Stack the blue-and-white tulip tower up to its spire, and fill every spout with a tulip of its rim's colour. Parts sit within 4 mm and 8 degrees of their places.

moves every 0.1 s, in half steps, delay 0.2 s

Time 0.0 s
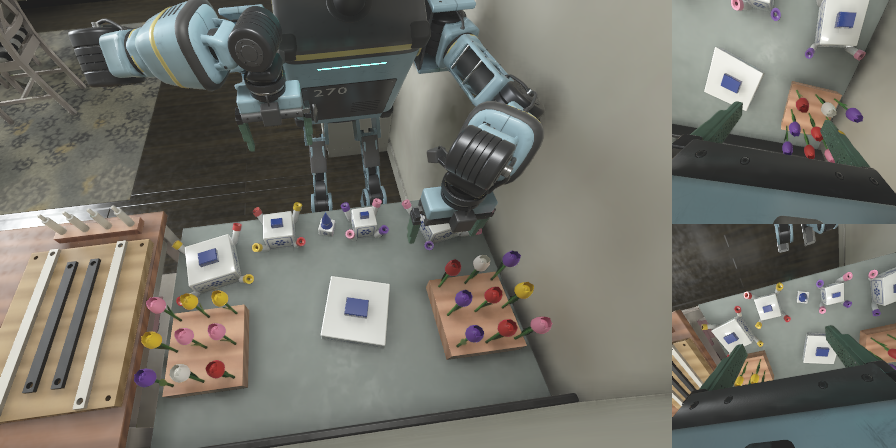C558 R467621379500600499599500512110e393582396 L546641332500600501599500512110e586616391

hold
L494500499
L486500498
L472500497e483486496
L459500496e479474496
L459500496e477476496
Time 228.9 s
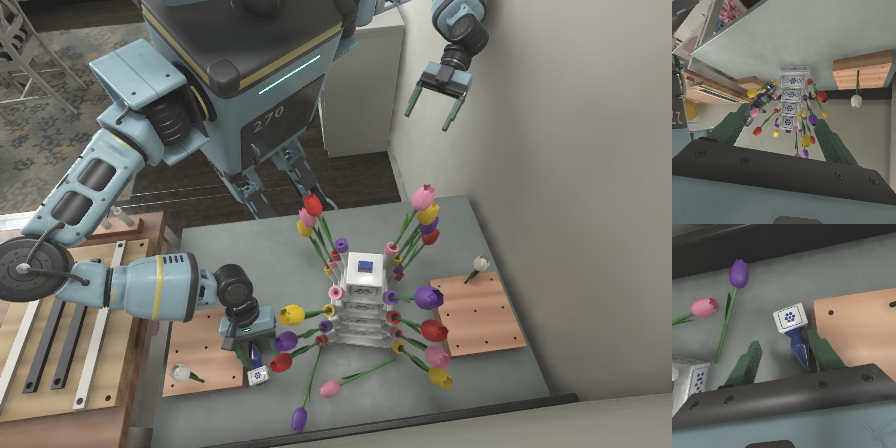C558 R451700284515584448402504478065e379611304 L549639411454557432583500444090e563602525

hold
R492498498500504506489
R495494496
R502488488503500503500
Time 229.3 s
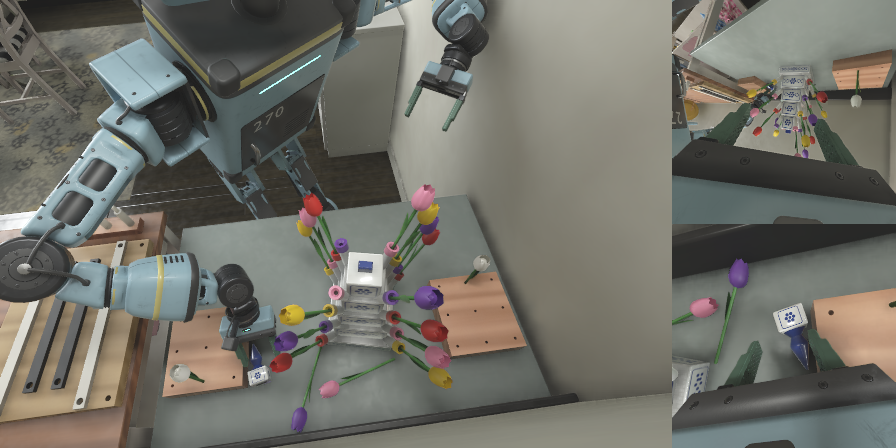C558 R450701284513584448402502479056e380611304 L549639411454557432583500444090e563602525

R502488480505500504500
R503492470507500504500
R501498463509500505500
R499500460510500503500
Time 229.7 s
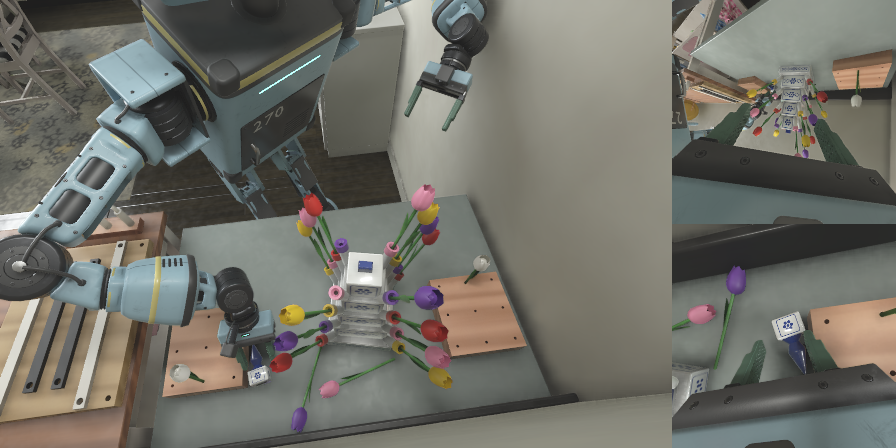C558 R450698280510587451402500480054e380610304 L549639411454557432583500444090e563602525

R500502465510500503500
R500502473507500504500
R500502479505500504500
R501502490
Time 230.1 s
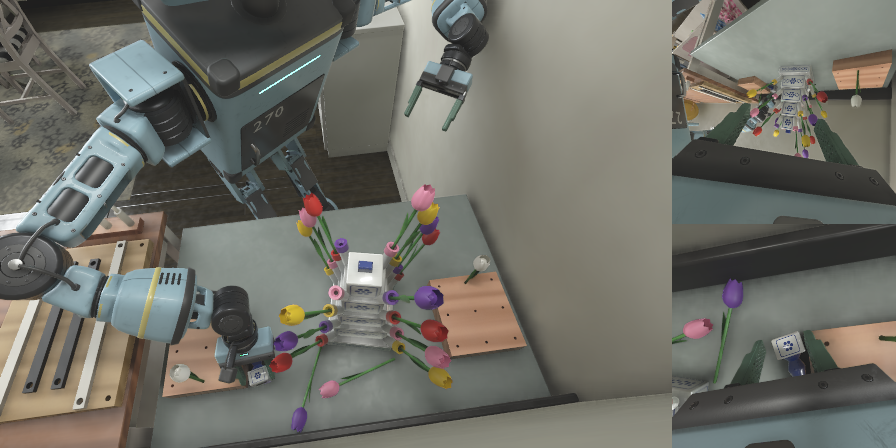C558 R450698273507590457402498480054e381608303 L549639411454557432583500444090e563602525

hold
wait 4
R501502502
hold
hold
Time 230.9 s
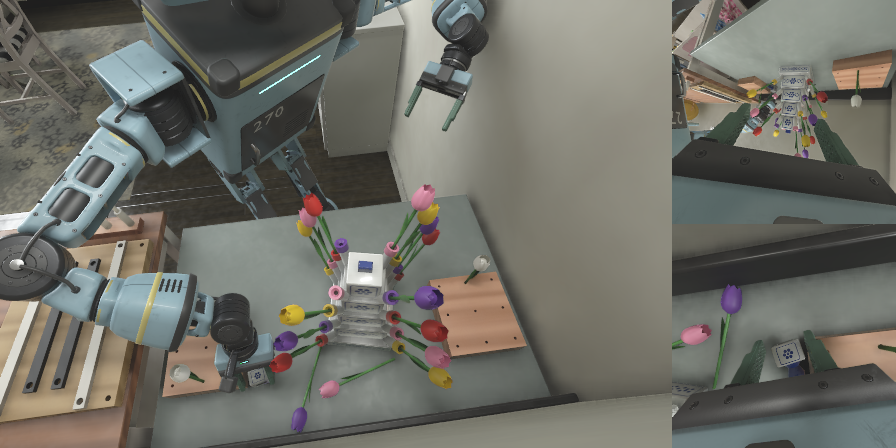C558 R450699272507590458402498479054e381608303 L549639411454557432583500444090e563602525

R501502502501500498500
R503502503501500496500
R505502504502498494500
R505506506502498494500
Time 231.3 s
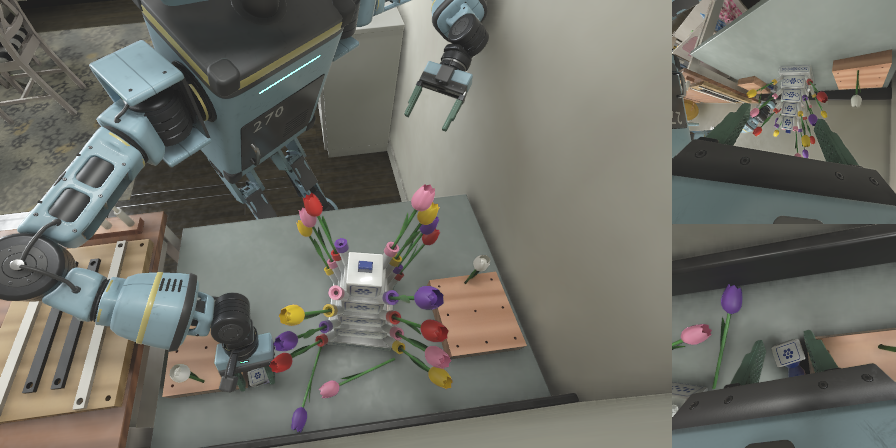C558 R450699272507590457402498479054e381608303 L549639411454557432583500444090e563602525

R507510506
R505514506
R500500500500500500500
hold
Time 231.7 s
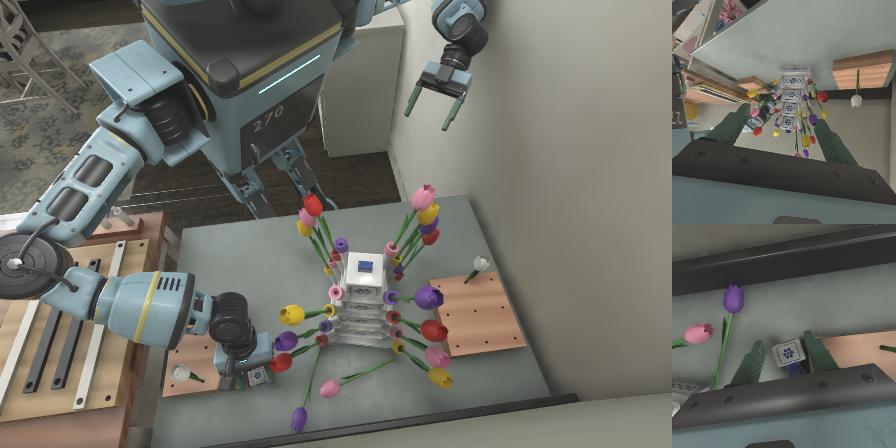C558 R450699272509590457402499478055e381609303 L549639411454557432583500444090e563602525

hold
hold
hold
hold
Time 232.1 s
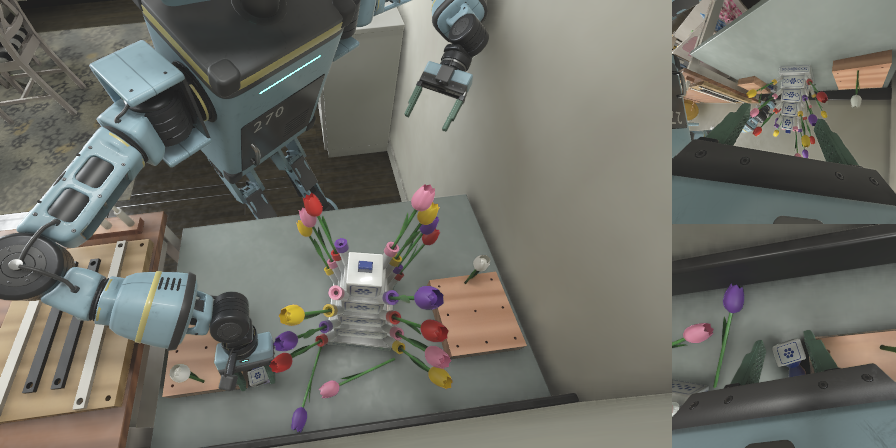C558 R450698272509590457402499478054e380609303 L549639411454557432583500444090e563602525

hold
R502498499
hold
R504498499
R504500501
R504502501
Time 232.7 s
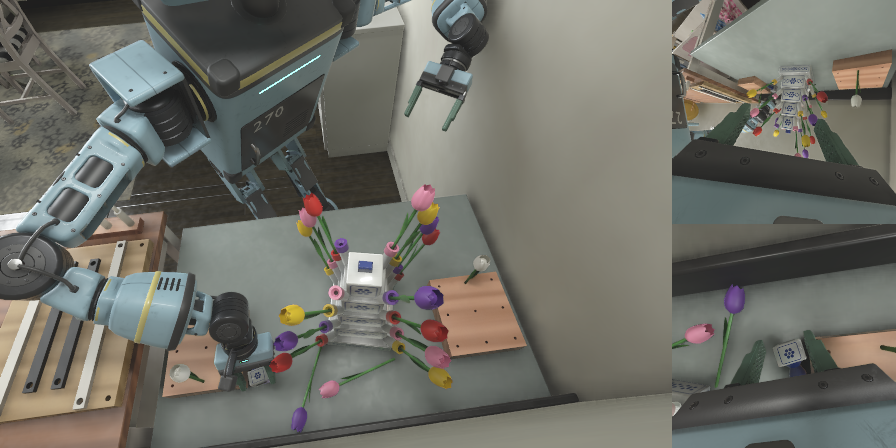C558 R451698272509590457402500478054e380609303 L549639411454557432583500444090e563602525

R502506501
R500508500
R498508499
R498508501
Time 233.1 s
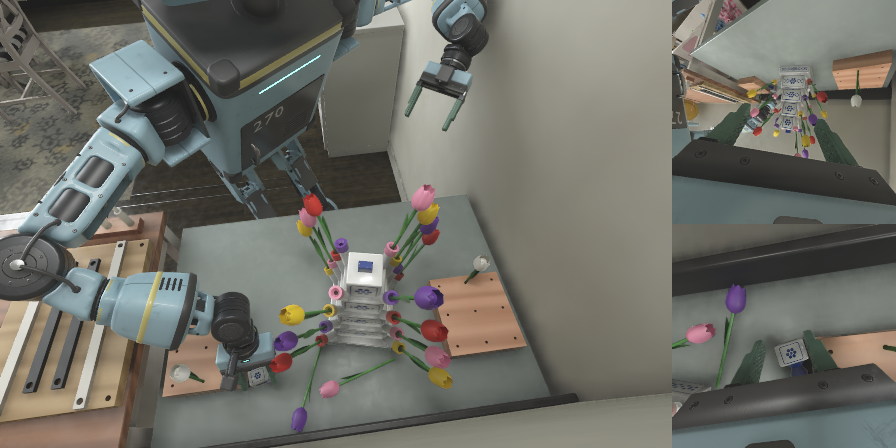C558 R451699272509590457402500479054e381609303 L549639411454557432583500444090e563602525

R498510501
R500510500
R500508500
R500506500
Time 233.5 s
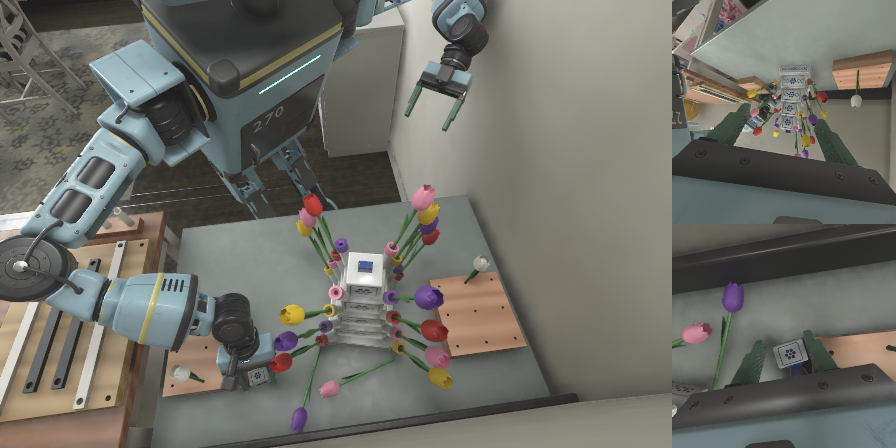C558 R451701272509590457402499478054e382610303 L549639411454557432583500444090e563602525

hold
hold
hold
hold
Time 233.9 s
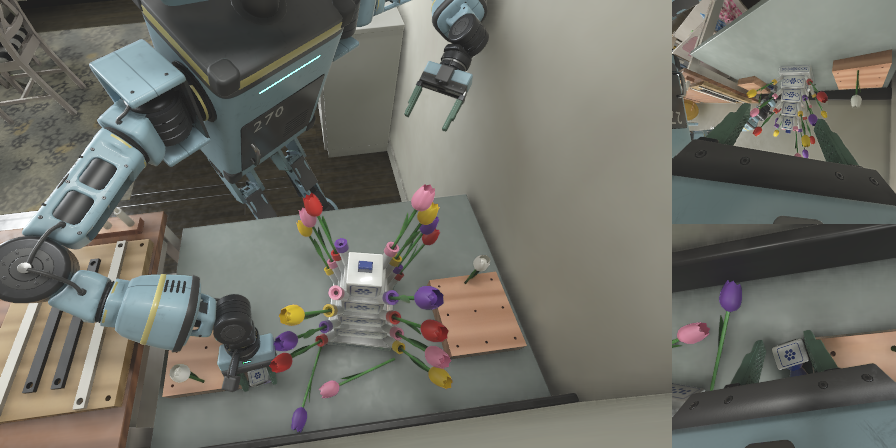C558 R451702272509590457402500478054e382610303 L549639411454557432583500444090e563602525

hold
R498500499
hold
R498500499
hold
hold
R498500499500500500487
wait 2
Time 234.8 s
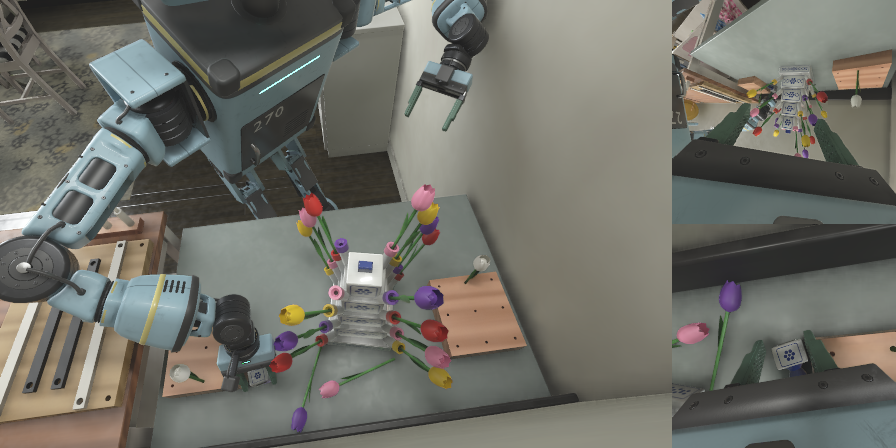C558 R451702272509590457402500478047e382610303 L549639411454557432583500444090e563602525

hold
hold
R500500500500500500496
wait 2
R503500503500502500500
R505500506500504500500
R507498512500506500500
R509498517500510500500
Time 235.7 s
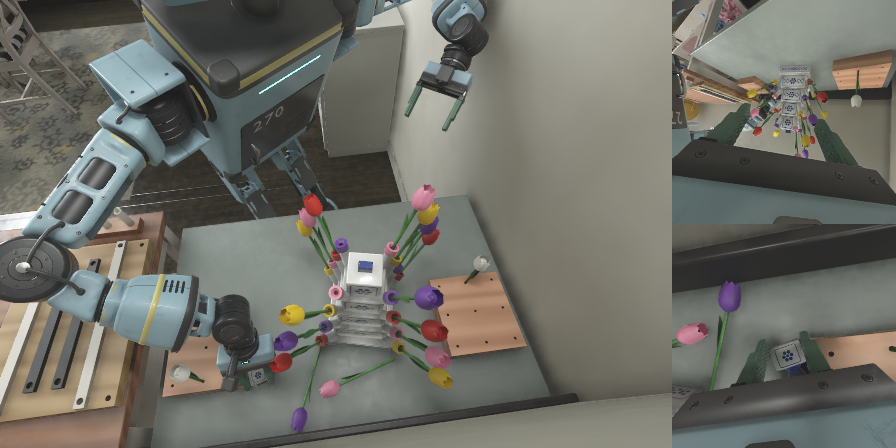C558 R451702272509590457402500479044e382610303 L549639411454557432583500444090e563602525

R510498522500512500500
R512500522500512500500
R511500520500512500500
R509500519502510501513
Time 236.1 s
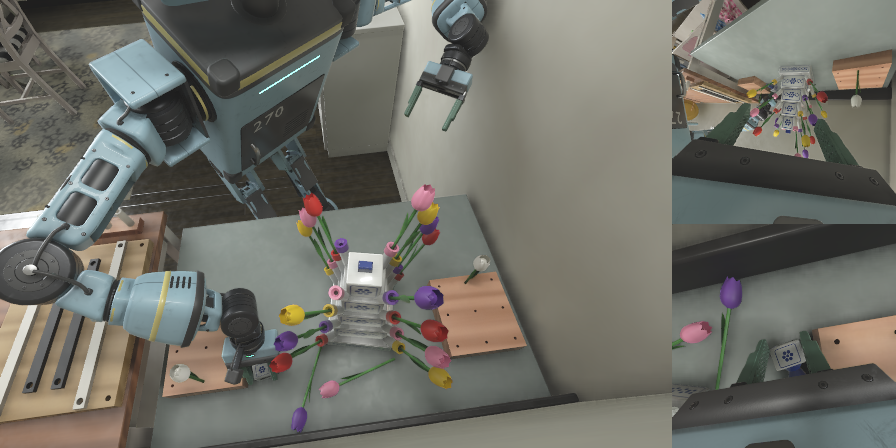C558 R453702276506590456401500487044e385611302 L549639411454557432583500444090e563602525

R506498514502508501500
R503500509
R501500504500502500500
hold
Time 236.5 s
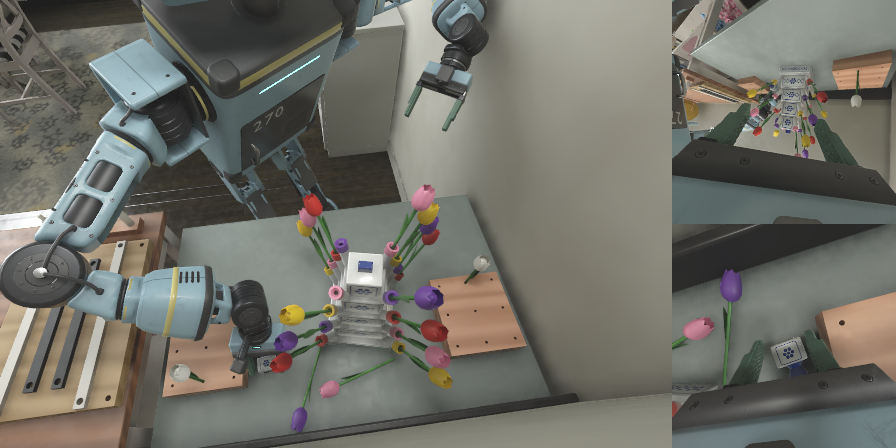C558 R454701279503590457400500494057e387612301 L549639411454557432583500444090e563602525

R500500500
hold
hold
R500502500496496499500
R499502502492494500500
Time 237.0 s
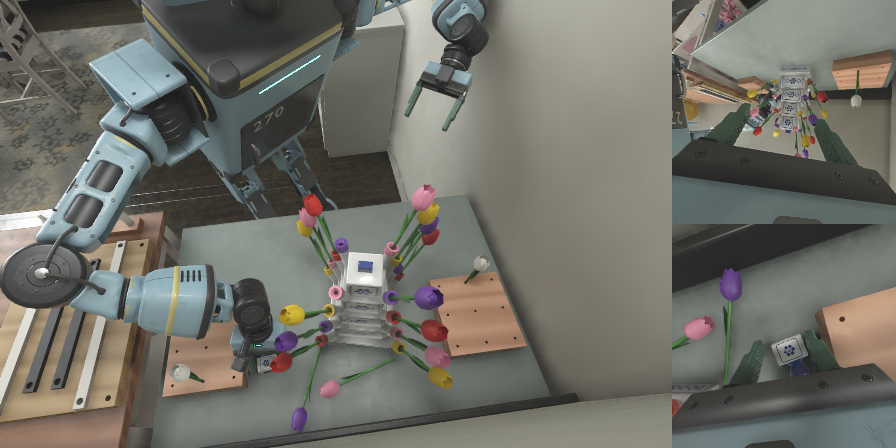C558 R454702280502590457400500494057e387612301 L549639411454557432583500444090e563602525

R499506504488490498500e500500500
R499510504486488498500
R499514504488488498500
R496520505490492499500
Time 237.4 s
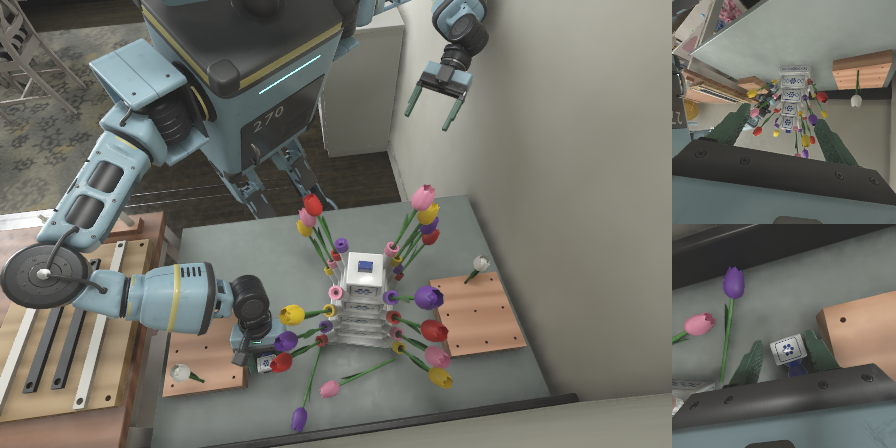C558 R454703280507586450401500487057e387612301 L549639411454557432583500444090e563602525

R496520505492494498500
R496520507494494498500
R499516504496496499500
R499514502496498499460
